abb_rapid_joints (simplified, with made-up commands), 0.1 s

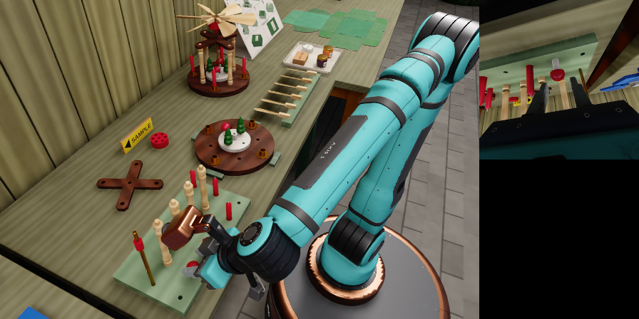R joints -85 -13 127 -51 59 94, 248 474 86, 68 20 -71, -28 96 0, 43. Camera -76 694 742, 49 -54 -68, -75 -67 0
MoveAbsJ [-85.3,-12.8,127.2,-51.0,58.6,94.4], v10, fine, tool0;
g_MoveTo 42.7;

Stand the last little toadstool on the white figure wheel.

MoveAbsJ [-85.3,-12.1,128.7,-52.0,57.3,96.4], v80, fine, tool0;
